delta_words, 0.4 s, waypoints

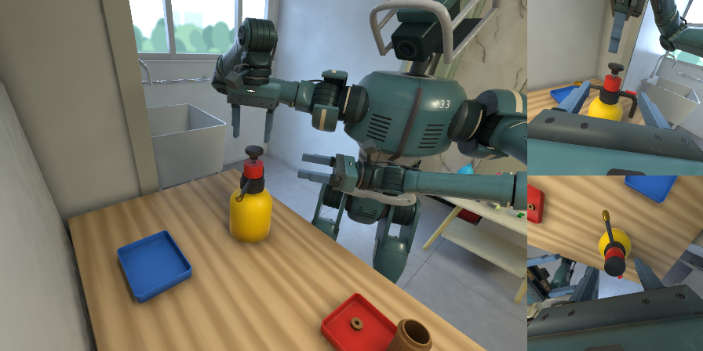R -13 214 570, -1 100 -1, -97 -1 24, 66. L 125 280 554, -97 0 24, 24 0 97, 84. Base. Camera 534, 4 50 87, 100 -7 0

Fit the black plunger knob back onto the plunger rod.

R left 42 up 13 near 81 tipaway 0 L right 0 tipaway 0
